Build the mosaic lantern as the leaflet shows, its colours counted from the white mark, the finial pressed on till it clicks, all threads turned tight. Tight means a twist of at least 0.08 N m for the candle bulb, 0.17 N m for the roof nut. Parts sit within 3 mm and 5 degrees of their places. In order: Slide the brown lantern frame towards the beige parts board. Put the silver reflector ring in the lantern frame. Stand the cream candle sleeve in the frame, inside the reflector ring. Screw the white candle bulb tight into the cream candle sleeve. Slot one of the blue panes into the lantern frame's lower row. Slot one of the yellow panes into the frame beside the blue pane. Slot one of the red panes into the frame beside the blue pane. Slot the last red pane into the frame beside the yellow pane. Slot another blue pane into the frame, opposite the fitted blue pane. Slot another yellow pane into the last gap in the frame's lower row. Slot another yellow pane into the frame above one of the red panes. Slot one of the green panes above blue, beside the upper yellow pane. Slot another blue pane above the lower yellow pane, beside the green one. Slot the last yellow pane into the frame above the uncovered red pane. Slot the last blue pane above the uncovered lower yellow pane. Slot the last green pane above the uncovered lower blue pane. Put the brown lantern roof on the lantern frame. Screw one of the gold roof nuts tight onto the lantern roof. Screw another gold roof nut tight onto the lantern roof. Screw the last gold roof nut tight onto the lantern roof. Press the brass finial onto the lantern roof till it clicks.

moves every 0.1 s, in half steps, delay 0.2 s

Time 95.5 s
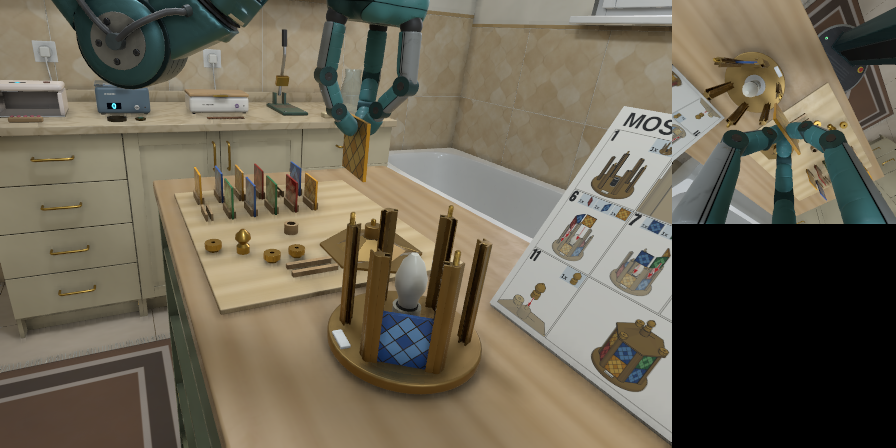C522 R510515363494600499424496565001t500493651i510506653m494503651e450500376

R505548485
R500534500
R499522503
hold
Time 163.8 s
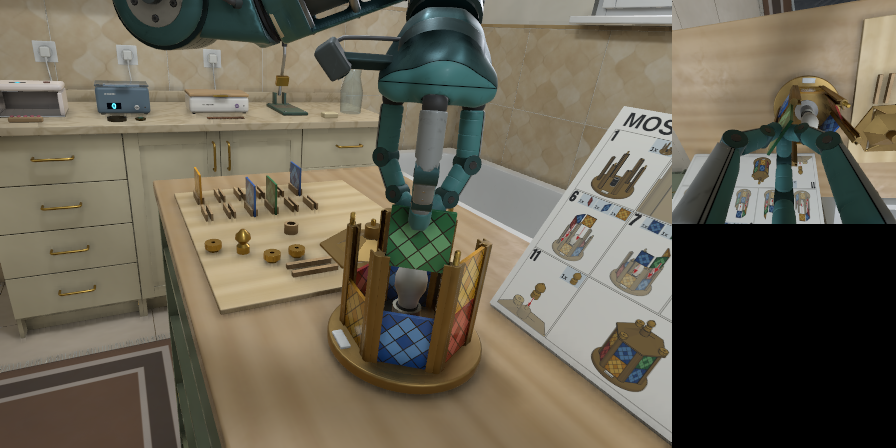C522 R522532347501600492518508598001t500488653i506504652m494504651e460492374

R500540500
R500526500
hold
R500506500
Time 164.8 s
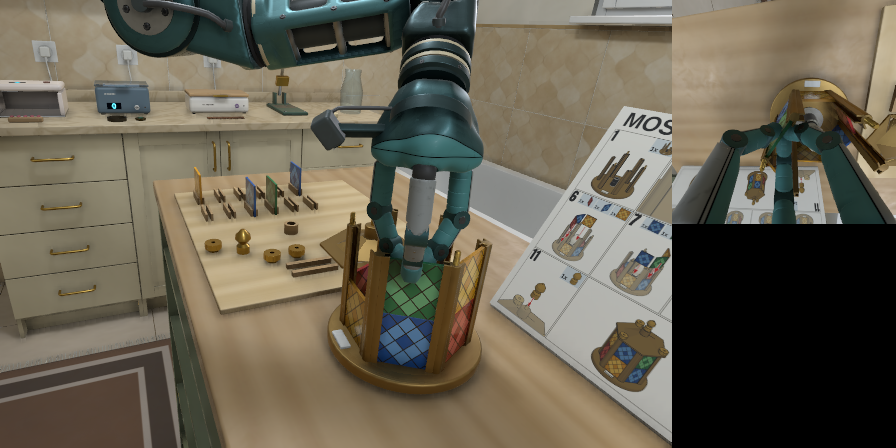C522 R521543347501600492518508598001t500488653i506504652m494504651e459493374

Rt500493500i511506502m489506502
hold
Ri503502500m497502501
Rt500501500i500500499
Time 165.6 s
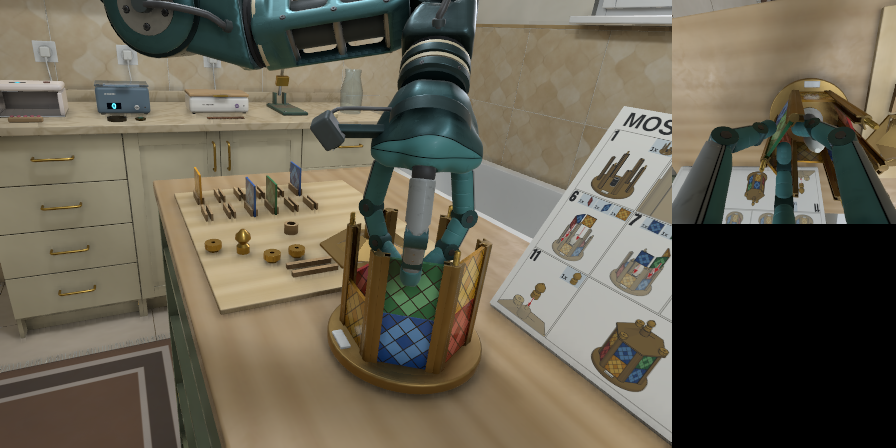C522 R522541346501600492518508598022t500481653i517510652m483510653e459493374

R473458572500474500500
R460490603501464502500
R453514623501458502500
R448526627501456502500
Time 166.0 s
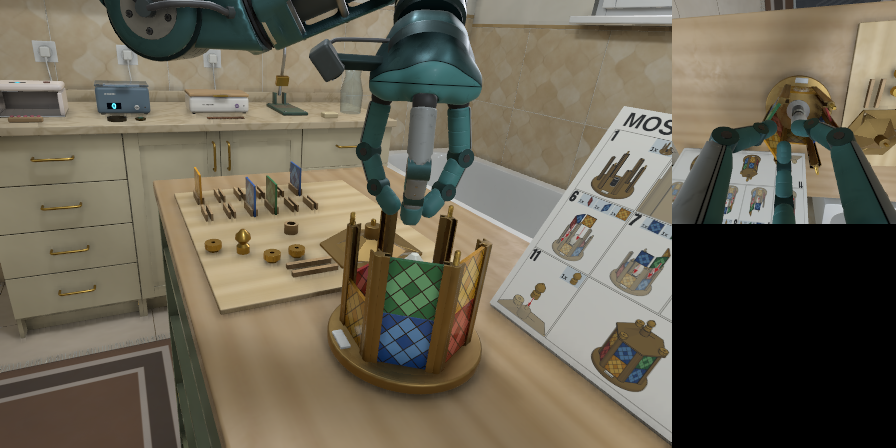C522 R518529356502600492506508600021t500481653i516509653m484509652e454497381

R446528626503456501500
R443528625503458503500
R440528622505458502500
R437528621505460502500
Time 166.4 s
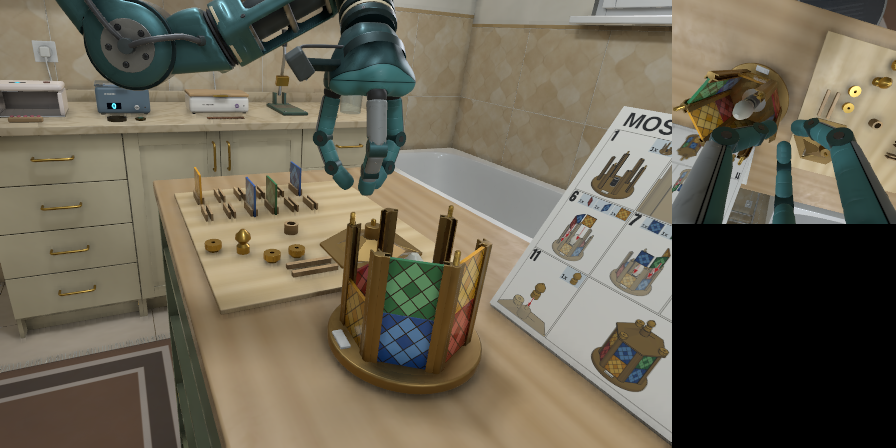C522 R507534383504600494475507596021t500481653i516509653m484509652e440505390

R433526621503460503500
R429524618503462503500
R429522616503462503500
R425522613505462502500
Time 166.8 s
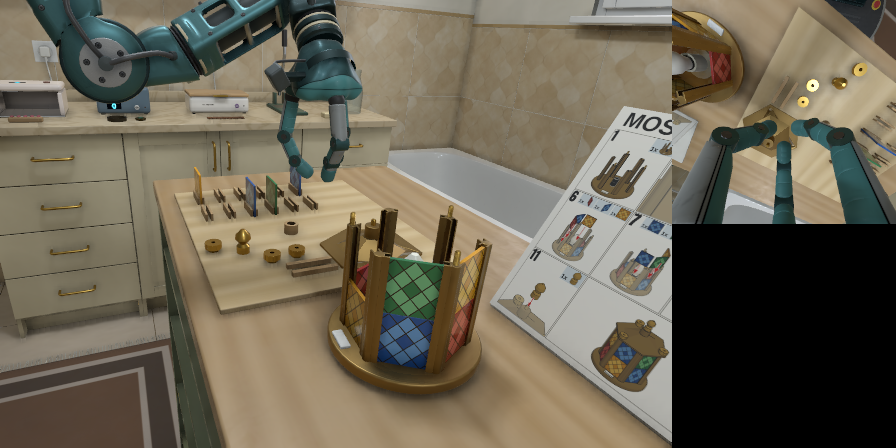C522 R494538408504600496448505585021t500481653i516509653m484509652e428509396

R425522611503464503500
R422522610504466505500
R426528604502470506500
R433540590502476506500
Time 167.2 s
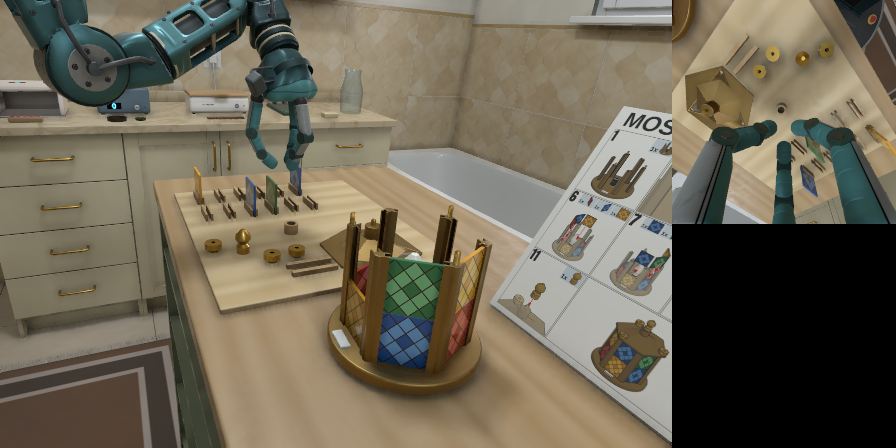C522 R479543431503600499427503569021t500481653i516509653m484509652e420511401

R451556565502484504500
R476568531
R492566508
R502548499
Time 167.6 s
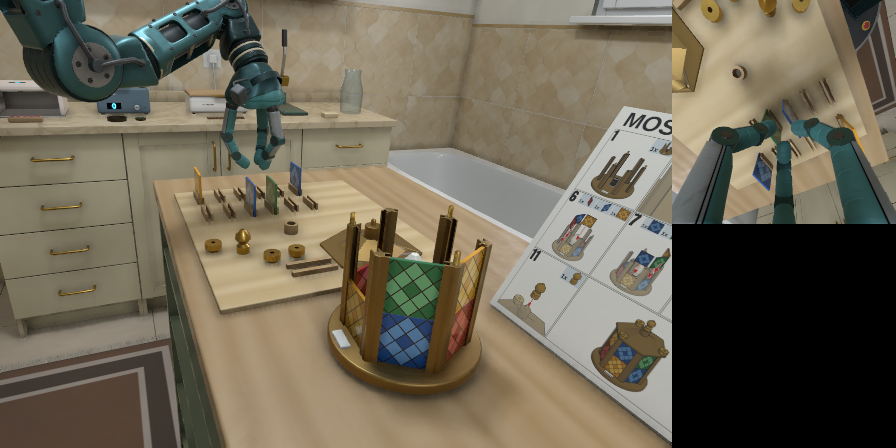C522 R466551448500600499418501557021t500481653i516509653m484509652e417510404

R502526499
hold
R500504500
hold
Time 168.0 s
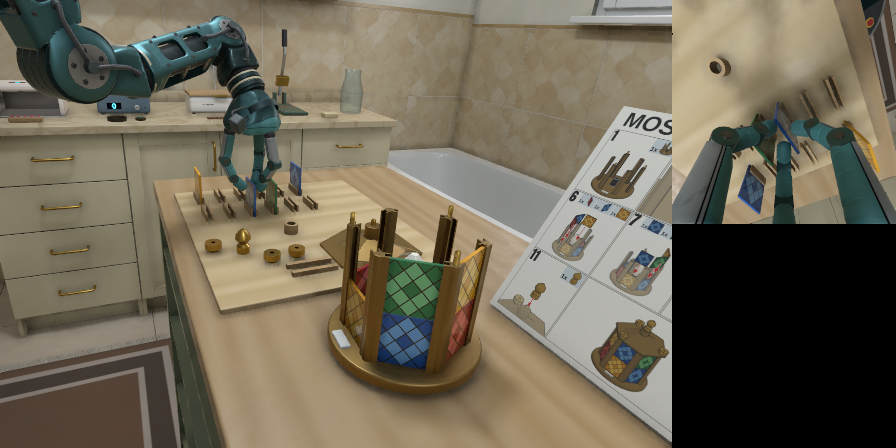C522 R466560448500600500418500557021t500481653i516509653m484509652e416511403

hold
hold
Rt500505500i495497500m504498500
hold
Rt500505500i495497500m504497500
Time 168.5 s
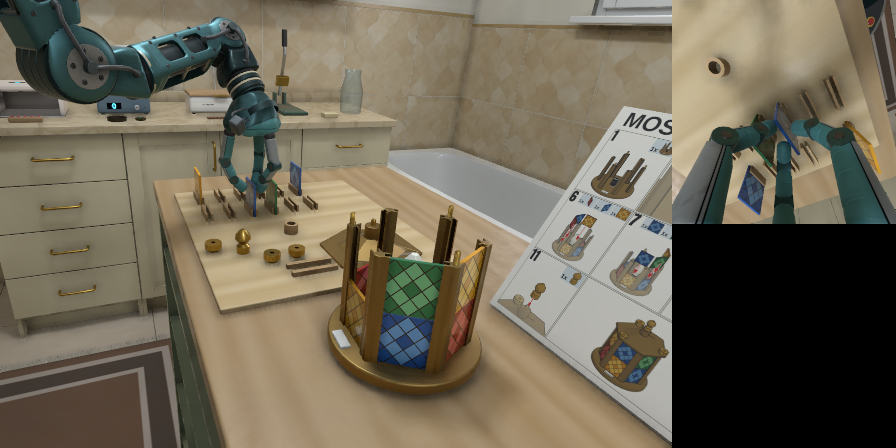C522 R466560448500600500418500557019t500482653i516509653m484509652e416511403

Rt500505500i495497500m505497500
Rt500505500i495497500
Rt500505500i497498500m505497500
Rt500500499i499499499m505497500
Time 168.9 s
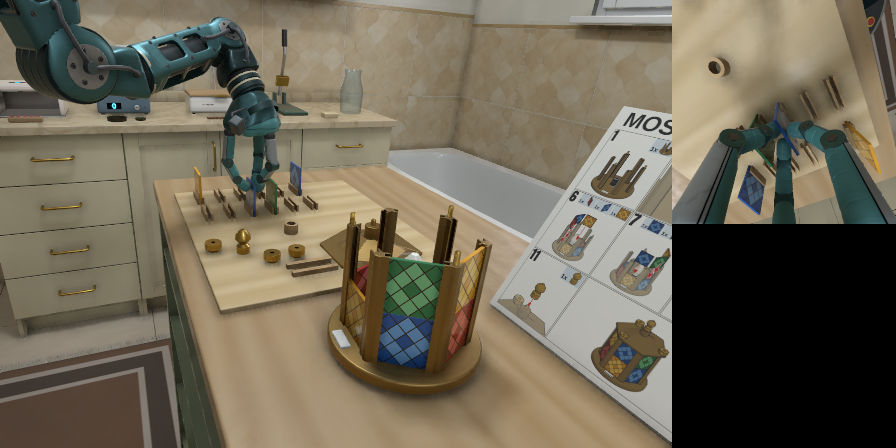C522 R466560448500600500418500557008t500488653i511506654m489506653e416511403

Rt500499499m506497499
Rt500504499i494496497m504498498
Rt500509497i487493494m509495494
Rt500514494i481489489m514492490
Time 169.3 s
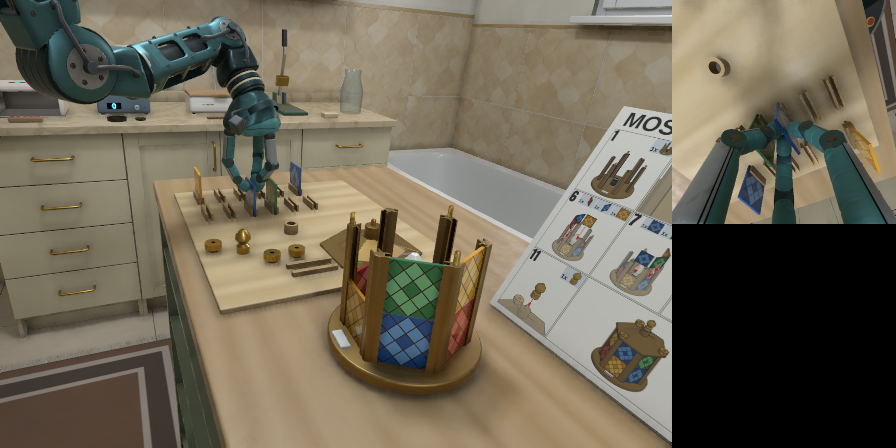C522 R466560448500600500418500557005t500489652i511507654m492504653e416511403

Rt500514492i480488487m516491488
R500486500
R500458500t500512493
R508432488
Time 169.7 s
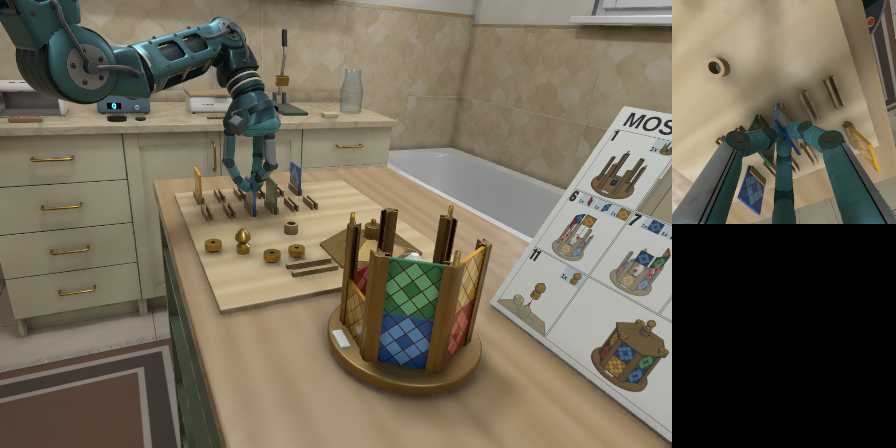C522 R466559448500600500418500557001t500493652i510506654m494503652e416511403

R522422463m515492490
R537426433
R549440409
R555454393501502502500
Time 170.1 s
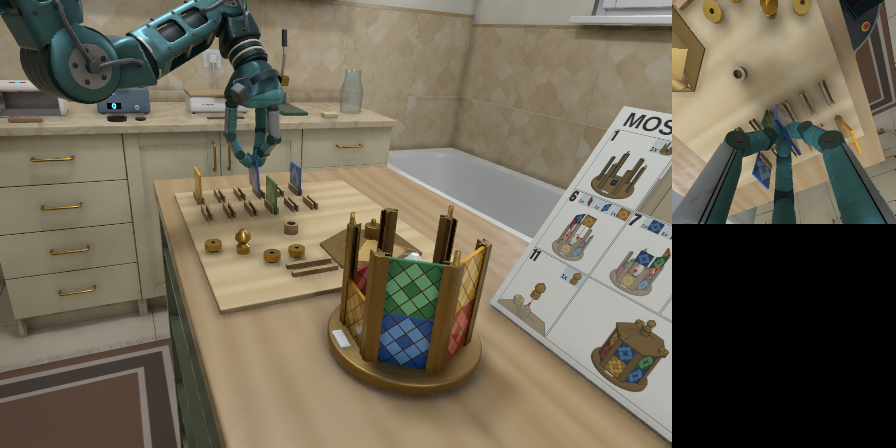C522 R470543441500600500418500557000t500493652i510506654m494503651e418511401

R558460388499504503500
R556462388
R557462390496504502500
R557464390496504502500
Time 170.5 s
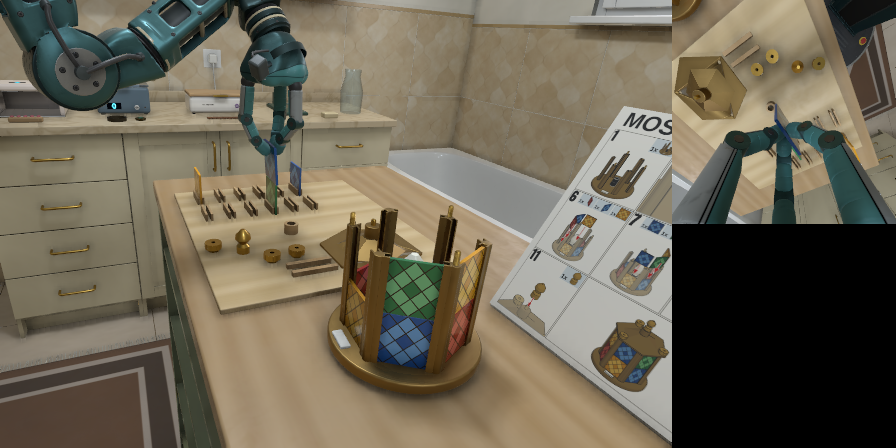C522 R481534418498600501419498558000t500493652i510506654m494503651e422511395

R558462388498504501500
R558462388498504501500
R558462388496506502500
R557464386497506503500
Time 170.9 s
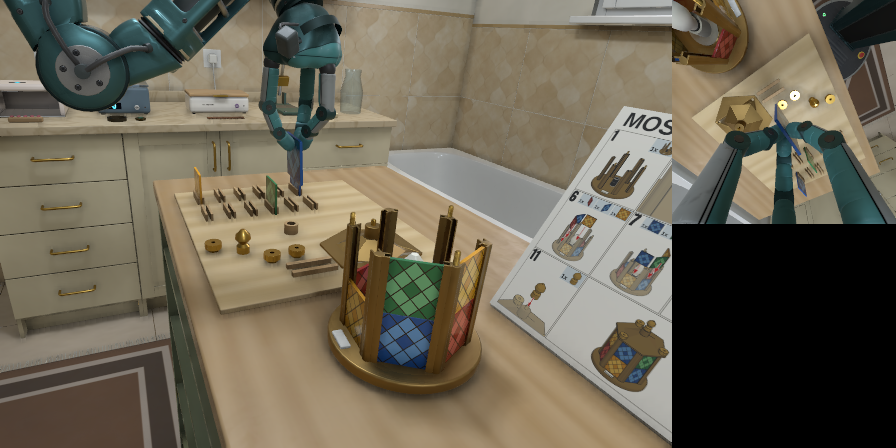C522 R493526395497600500421498561000t500493652i510506654m494503651e431510389

R557466386
R557470386498504501500
R557476386496506502500
R550496400
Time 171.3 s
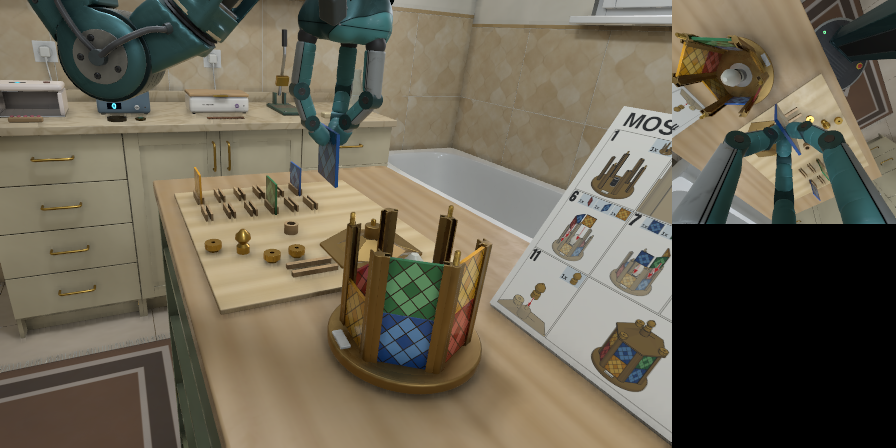C522 R504518371495600499423496563000t500493652i510506654m494503651e443504381

R537526426
R521544457497502499500
R508544484
R500534500
